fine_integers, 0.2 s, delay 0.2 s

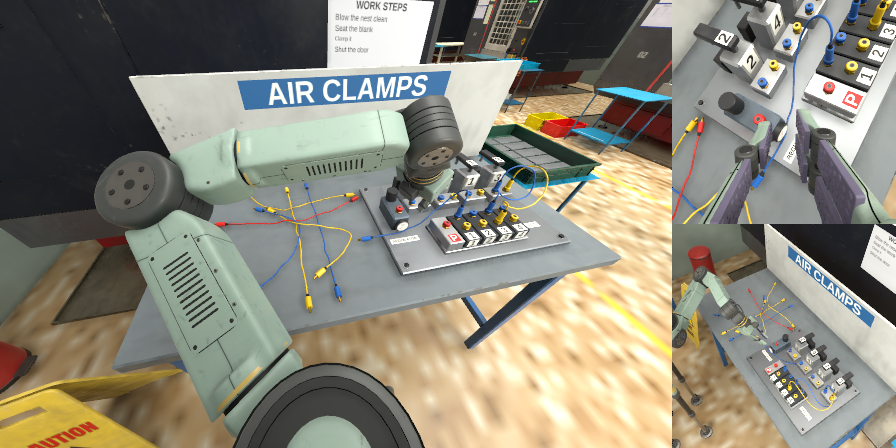R 642 -229 176, 49 -34 -80, -76 -61 -21, 24. Base. Head -4 44. Camera 238 -6 493, 72 -5 -69, -7 -100 0
64220,-22919,17610,25838,-13531,9550,2351,0,0,0,-689,7664

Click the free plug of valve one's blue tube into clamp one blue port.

65686,-20273,15925,27827,-16548,5238,4461,-3,10,4,-692,7657
